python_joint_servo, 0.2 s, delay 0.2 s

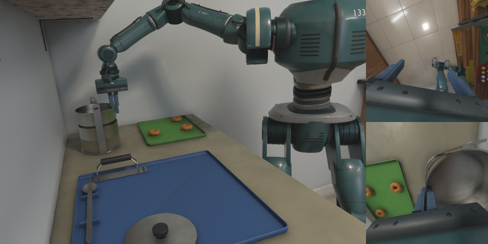R joints 37 121 -84 76 129 -60 -87, 109 -733 139, 0 -1 -100, 54 -84 0, 3. L joints 98 78 -83 113 -83 102 -144, 380 373 241, 0 0 -100, 0 -100 0, 110. Torso joints 395. Base. Camera 1015 -265 388, -93 -21 -30, -20 98 -7
right.servo_j([0.639, 2.108, -1.460, 1.320, 2.254, -1.045, -1.518])
right.gripper.move(0.003)
left.servo_j([1.702, 1.367, -1.455, 1.977, -1.448, 1.784, -2.516])
left.gripper.move(0.110)
torso.move(0.395)
base.move(0.000, 0.000, 0.000)

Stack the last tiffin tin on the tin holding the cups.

right.servo_j([0.650, 2.096, -1.489, 1.325, 2.252, -1.014, -1.517])
right.gripper.move(0.000)
left.servo_j([1.702, 1.368, -1.455, 1.977, -1.448, 1.784, -2.517])
